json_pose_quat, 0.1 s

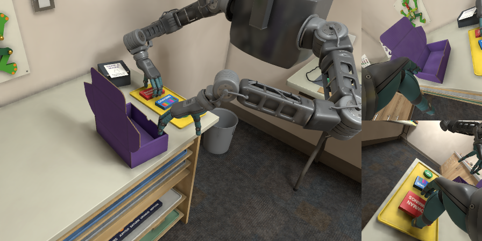R 383 -277 850, 1 1 -100, 0 100 1, 73, tips 15 3 124, 21 91 126, 4 91 125, -13 91 122. L 566 92 956, 3 -4 -100, -68 73 -5, 96, tips 15 12 123, 21 -104 125, 4 -106 126, -12 -107 122. Base. Camera 1106 613 1577, -57 -55 -61, -73 67 8
{"right": {"position": [0.383, -0.277, 0.850], "rotation": [0.003, -0.002, 1.000, 0.003], "gripper": 0.073, "thumb": [0.015, 0.003, 0.124], "index": [0.021, 0.091, 0.126], "middle": [0.004, 0.091, 0.125], "ring": [-0.013, 0.091, 0.122]}, "left": {"position": [0.566, 0.092, 0.956], "rotation": [0.007, -0.364, 0.931, -0.027], "gripper": 0.096, "thumb": [0.015, 0.012, 0.123], "index": [0.021, -0.104, 0.125], "middle": [0.004, -0.106, 0.126], "ring": [-0.012, -0.107, 0.122]}, "base": [0.000, 0.000, 0.000]}

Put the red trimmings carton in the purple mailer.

{"right": {"position": [0.385, -0.278, 0.838], "rotation": [0.005, -0.001, 1.000, 0.002], "gripper": 0.072, "middle": [0.004, 0.090, 0.125]}, "left": {"position": [0.566, 0.091, 0.956], "thumb": [0.015, 0.011, 0.123], "index": [0.021, -0.106, 0.124], "middle": [0.004, -0.107, 0.126], "ring": [-0.013, -0.107, 0.121]}}
